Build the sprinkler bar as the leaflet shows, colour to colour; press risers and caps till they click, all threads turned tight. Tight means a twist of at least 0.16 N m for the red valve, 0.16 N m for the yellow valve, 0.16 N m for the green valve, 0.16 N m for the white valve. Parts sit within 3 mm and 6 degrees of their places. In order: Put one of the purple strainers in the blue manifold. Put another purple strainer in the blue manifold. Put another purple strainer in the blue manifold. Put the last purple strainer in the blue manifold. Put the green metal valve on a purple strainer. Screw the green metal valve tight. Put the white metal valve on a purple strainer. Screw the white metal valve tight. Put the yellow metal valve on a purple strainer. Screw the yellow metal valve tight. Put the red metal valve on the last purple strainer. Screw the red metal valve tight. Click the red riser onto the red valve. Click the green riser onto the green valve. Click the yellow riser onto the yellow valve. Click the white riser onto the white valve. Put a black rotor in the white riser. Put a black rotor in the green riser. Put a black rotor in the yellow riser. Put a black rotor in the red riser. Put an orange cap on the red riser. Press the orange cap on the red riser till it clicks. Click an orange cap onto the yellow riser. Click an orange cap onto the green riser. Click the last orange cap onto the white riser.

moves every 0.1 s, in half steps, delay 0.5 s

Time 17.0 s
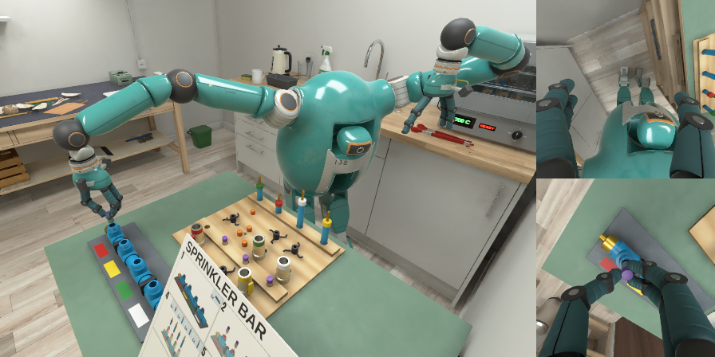C532 R395632409505600504600495494006t500487645i512510646m488510646e445556457 L621578442500600500405500468126t500575645i512426647m488426647e685538474

R501506501
hold
hold
hold
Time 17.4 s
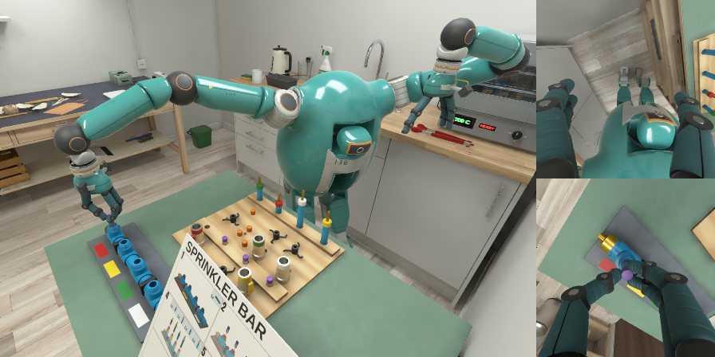C532 R395634408505600504600495494006t500487645i512510646m488510646e445557456 L621578442500600500405500468126t500575645i512426647m488426647e685538474

R500508500
R500514500
R500518500
R500516500t500506498i500498500m500497499
R500512500
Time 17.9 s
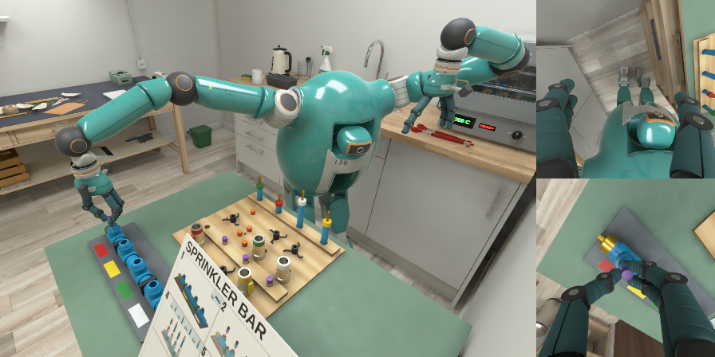C532 R395635408505600504600495494006t500487645i512510646m488510646e445557456 L621578442500600500405500468126t500575645i512426647m488426647e685538474

R500506500t500504498
R500506500t500501500i500499500m500499500
Rt500499500i500501500m500501500
Rt500498500i500502500m500502500
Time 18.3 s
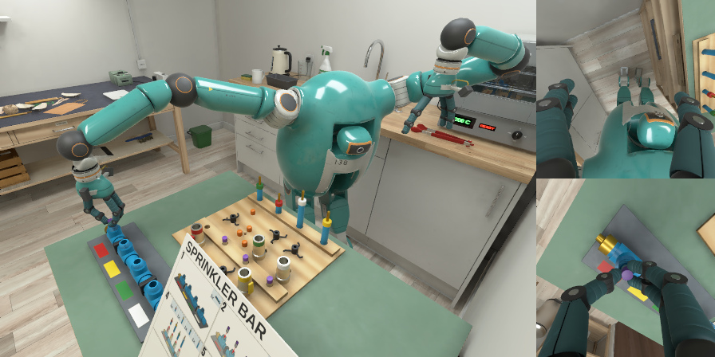C532 R395638408505600504600495494006t500487645i512511647m488510646e445558455 L621578442500600500405500468126t500575645i512426647m488426647e685538474

Rt500497500i500504500m500504500
R500506500t500496500i500505500m500505500
R500506500t500495500i500509501m500508501
Ri500510501m500510502
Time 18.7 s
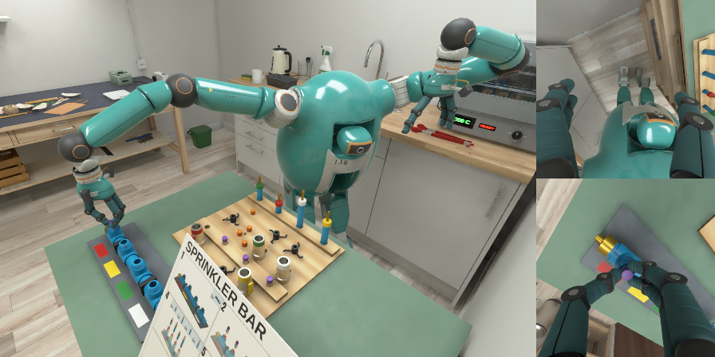C532 R395638408505600504600495493007t500486646i512511647m488510646e445558455 L621578442500600500405500468126t500575645i512426647m488426647e685538474

Ri500510501m500510502
Ri500503501m500511503
Ri500499500m500508502
R500496500m500499500
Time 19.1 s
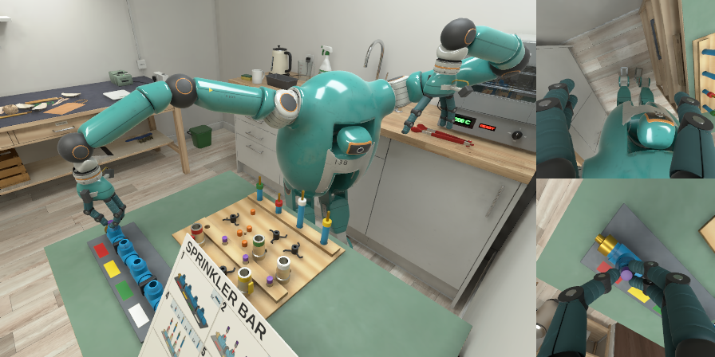C532 R395639408505600504600495493013t500482646i512513645m488512645e445559454 L621578442500600500405500468126t500575645i512426647m488426647e685538474

R503476500i500498500
R513460499500498500500
R547464499499494499500m500498500
R581480498499490499500
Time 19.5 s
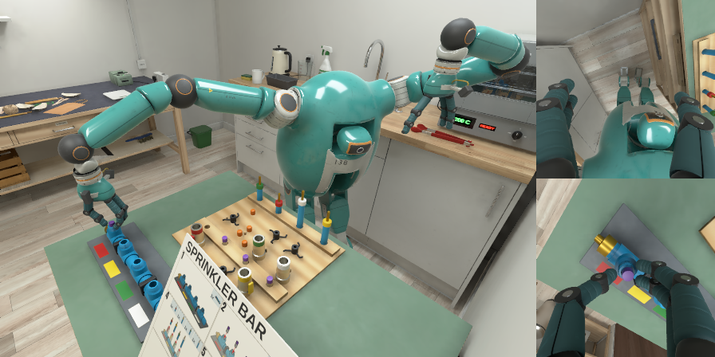C532 R395639408505600504600495494024t500480646i512521647m488523647e445559454 L621578442500600500405500468126t500575645i512426647m488426647e685538474

R597490497499488499500
R599496498499488499500
R598500496499488499500
R599502498499486499500
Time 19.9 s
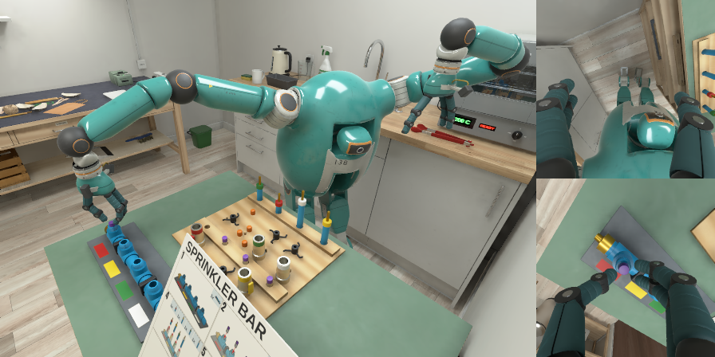C532 R398634408505600504600495495022t500480646i512519647m488520647e445556456 L621578442500600500405500468126t500575645i512426647m488426647e685538474

R599504498499486499500
R601506496500488497500
R598506496500488497500
R598508496499486499500
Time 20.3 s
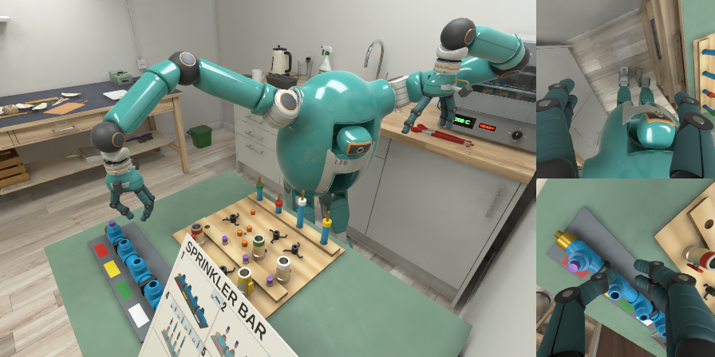C532 R422632407505600503600495505022t500480646i512519647m488519647e447544469 L621578442500600500405500468126t500575645i512426647m488426647e685538474

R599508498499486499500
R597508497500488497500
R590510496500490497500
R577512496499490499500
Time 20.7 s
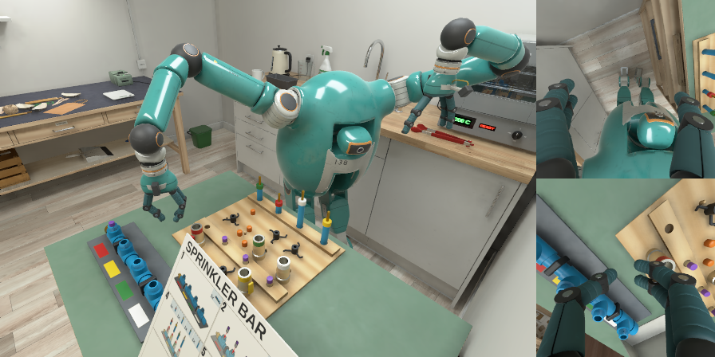C532 R443632407505600503599495515022t500480646i512519647m488519647e448541473 L621578442500600500405500468126t500575645i512426647m488426647e685538474

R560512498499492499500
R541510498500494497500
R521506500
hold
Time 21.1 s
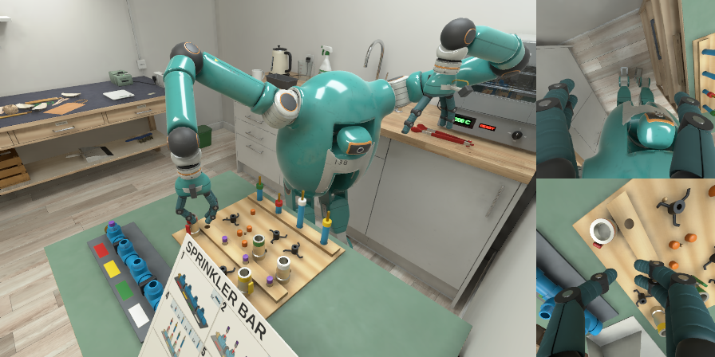C532 R465634406506600502597494524022t500480646i512519647m488519647e448541470 L621578442500600500405500468126t500575645i512426647m488426647e685538474

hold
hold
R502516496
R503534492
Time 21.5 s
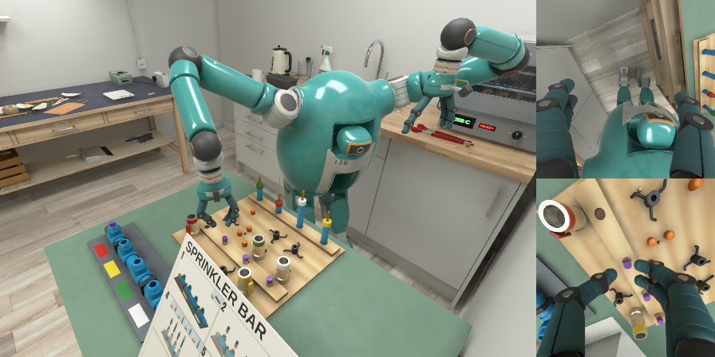C532 R474636406507600502595493529022t500480646i512519647m488519647e448543467 L621578442500600500405500468126t500575645i512426647m488426647e685538474

R504546489
R502546490499500501500
R502538493
R501528499t500504500i500495500m500495500
R500516500t500505500
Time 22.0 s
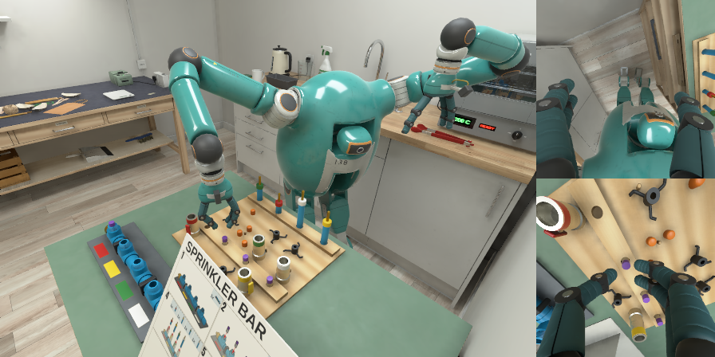C532 R475640405507600502595493529022t500480646i512519647m488519647e447545465 L621578442500600500405500468126t500575645i512426647m488426647e685538474

R500508500t500505500i500494500m500494500
Rt500505500i500495500m500495500
Rt500503499i500497499m500497499
Rt500502500i500498500m500498500
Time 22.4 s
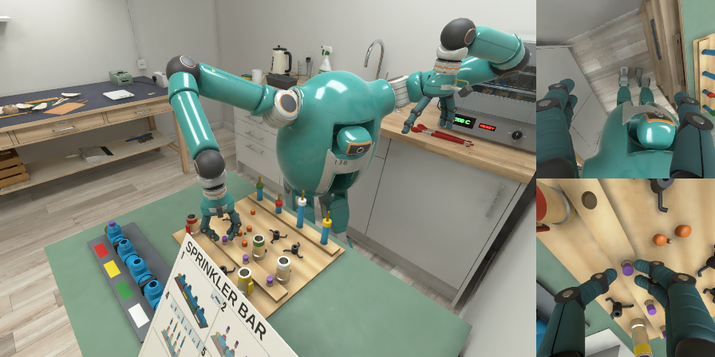C532 R475648404506600502595493529020t500481646i512518647m488518647e447548461 L621578442500600500405500468126t500575645i512426647m488426647e685538474

Rt500503499i500497499m500497499
Rt500506498i500495498m500495498
Rt500508496i500493497m500493497
hold
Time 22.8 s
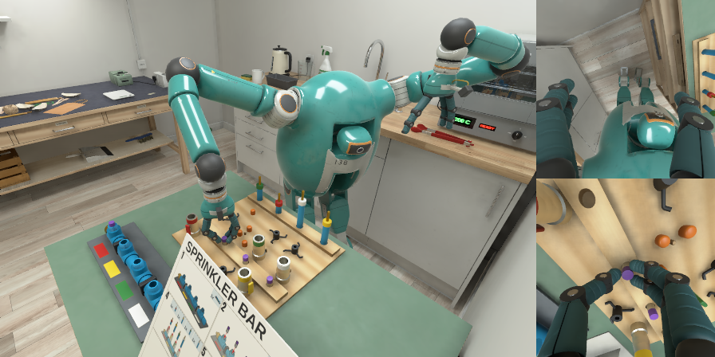C532 R475649404506600502595493529009t500486645i512512647m488512647e447549460 L621578442500600500405500468126t500575645i512426647m488426647e685538474

hold
R492476499
R479452497t500507498
R447450491e498486528
R417460485
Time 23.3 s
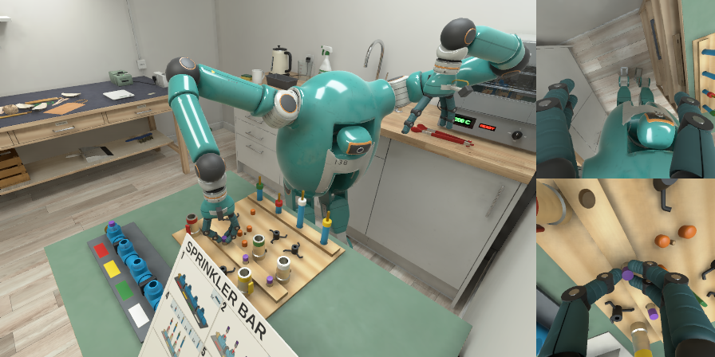C532 R475649404506600502595493529006t500488645i512511646m488511646e447549460 L621578442500600500405500468126t500575645i512426647m488426647e685538474

R401468481
R398472481
R398474481
R398476481
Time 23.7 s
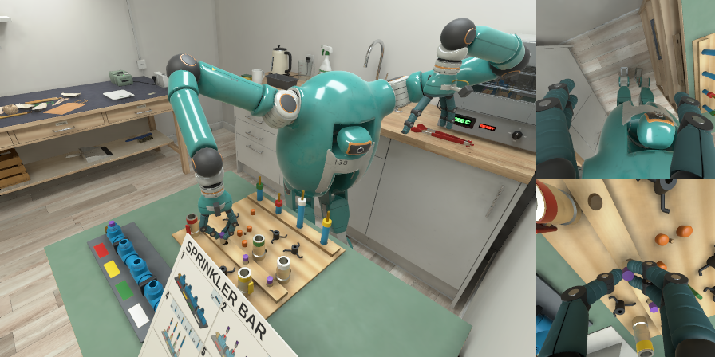C532 R472643403506600502595494529005t500488645i512510646m488511646e447546465 L621578442500600500405500468126t500575645i512426647m488426647e685538474

R398478481
R399480482499498501500
R403482484
R413482483
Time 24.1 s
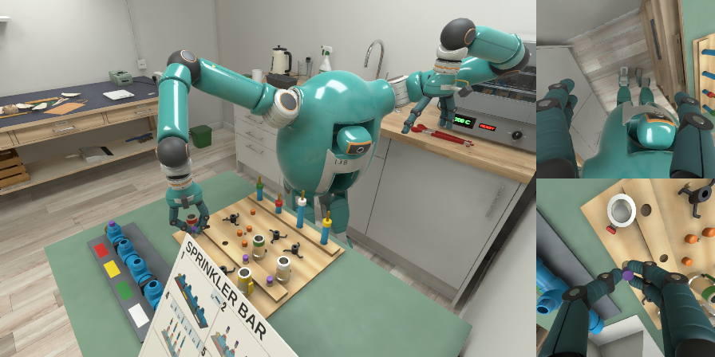C532 R450636399507600502595493529005t500489645i512510646m488511646e447546466 L621578442500600500405500468126t500575645i512426647m488426647e685538474

R433486487
R452492491
R475496496
hold
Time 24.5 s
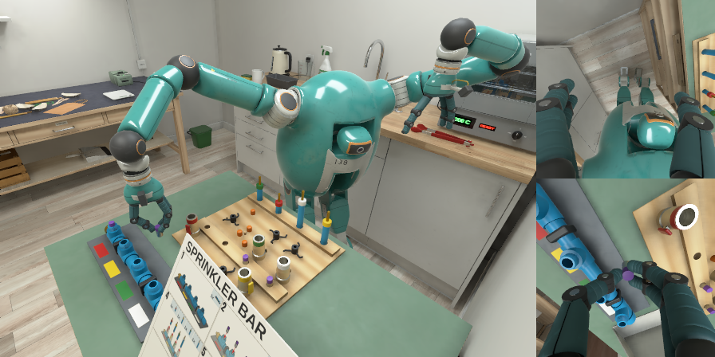C532 R430631395507600502595493529005t500489645i512510646m488511646e446548463 L621578442500600500405500468126t500575645i512426647m488426647e685538474

hold
hold
R487506498500500503500
R478510496
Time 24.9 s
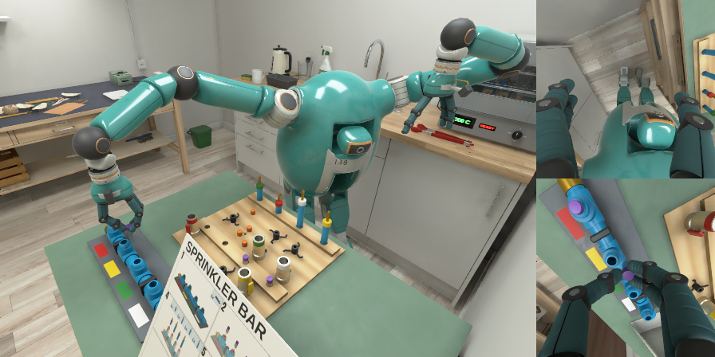C532 R414628392507600502595493530005t500489645i512510646m488511646e446554455 L621578442500600500405500468126t500575645i512426647m488426647e685538474

R480512496
R489512496499500501500
R494512500
R499510501
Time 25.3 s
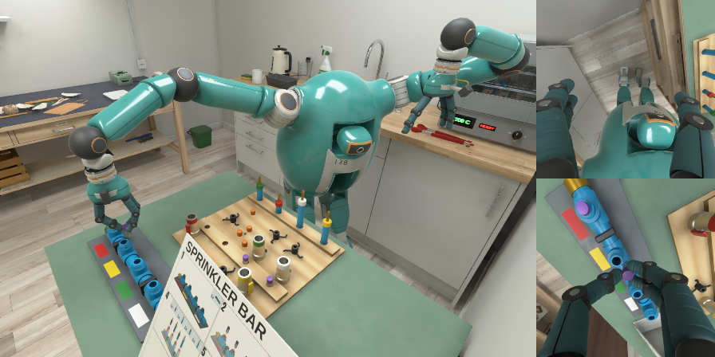C532 R414628392506600502595494530005t500489645i512510646m488511646e446555455 L621578442500600500405500468126t500575645i512426647m488426647e685538474

R501510499
R502512496
R500512497
R500508500
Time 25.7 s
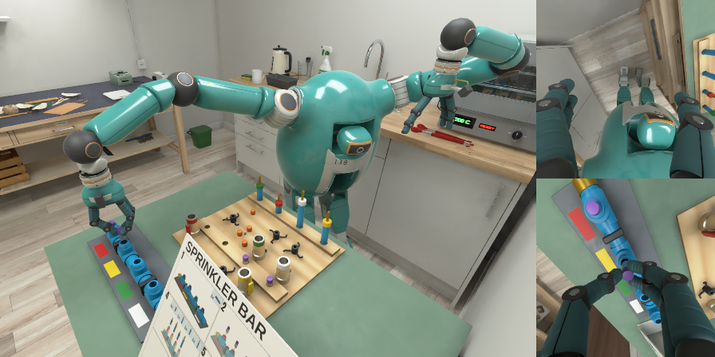C532 R410631391505600501595495530005t500489645i512510646m488511646e446557453 L621578442500600500405500468126t500575645i512426647m488426647e685538474

hold
R500502500
hold
R500500500
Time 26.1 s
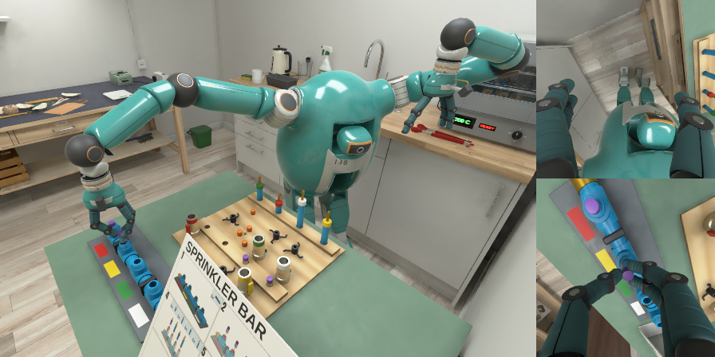C532 R410634391505600501595495530005t500489645i512510646m488511646e446558452 L621578442500600500405500468126t500575645i512426647m488426647e685538474

R500500500
R500506500
R500514500
R500518500
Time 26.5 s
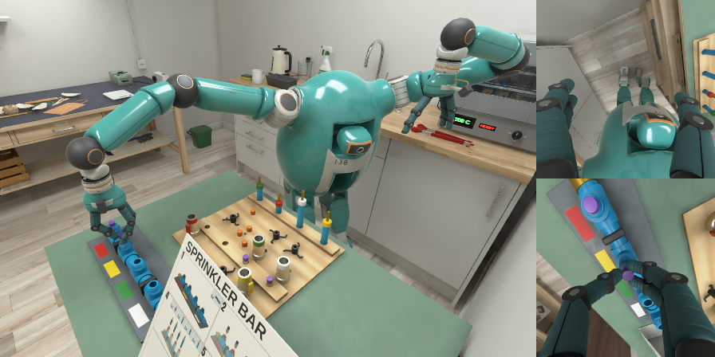C532 R410635391505600501595495530005t500489645i512510646m488511646e446558452 L621578442500600500405500468126t500575645i512426647m488426647e685538474

R500518500
R500512500
R500506500t500506497i500497499m500495498
Rt500502499i500499500m500498500
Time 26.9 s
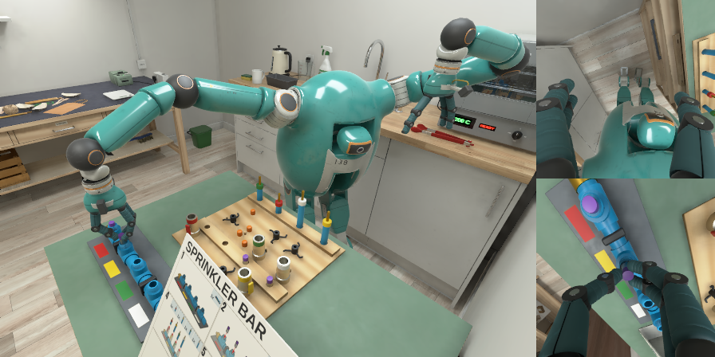C532 R410636391505600501595495530005t500489645i512510646m488511646e446558452 L621578442500600500405500468126t500575645i512426647m488426647e685538474

R500506500t500499500i500501500m500501500
Rt500498500i500503500m500503500
Rt500497500i500504500m500504500
Rt500496500i500506501m500506501
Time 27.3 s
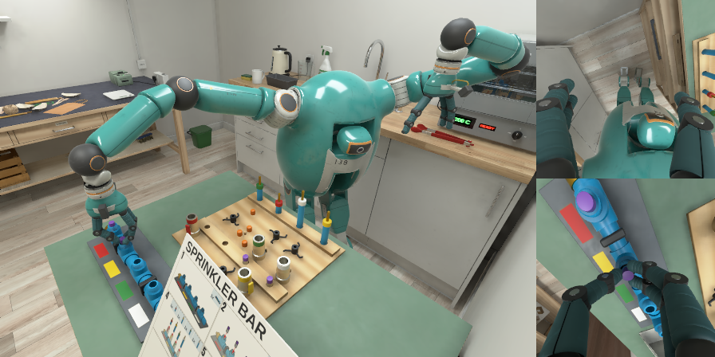C532 R410638391505600501595495530005t500488645i512510646m488511646e446559451 L621578442500600500405500468126t500575645i512426647m488426647e685538474

Rt500495500i500508501m500508501
Rt500496500i500510502m500509502
Ri500509502m500509502
Ri500504501
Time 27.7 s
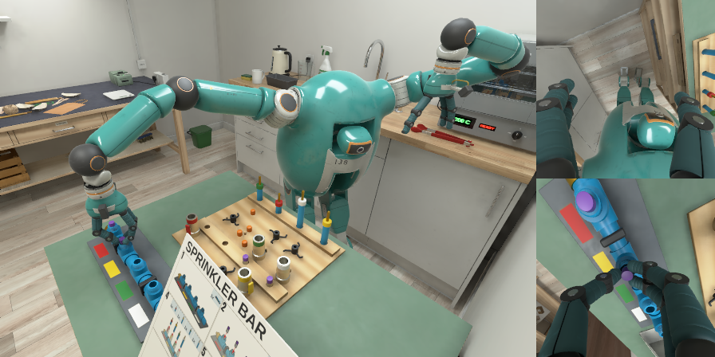C532 R410639391505600501595495530008t500486645i512511645m488511645e446559451 L621578442500600500405500468126t500575645i512426647m488426647e685538474

Ri500499500m500501500
R500492500m500498500
R503472500
R518458500500506500500m500498500
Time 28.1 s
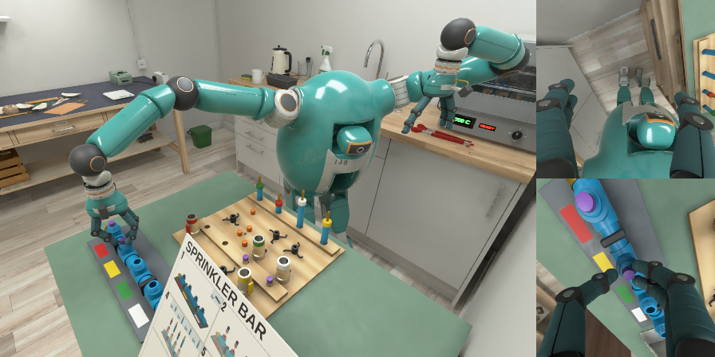C532 R410639391505600501595495530022t500481645i512520646m488520647e446559451 L621578442500600500405500468126t500575645i512426647m488426647e685538474

R554464498501516499500
R585480494501524499500
R598494490500528500500
R601500491501530499500
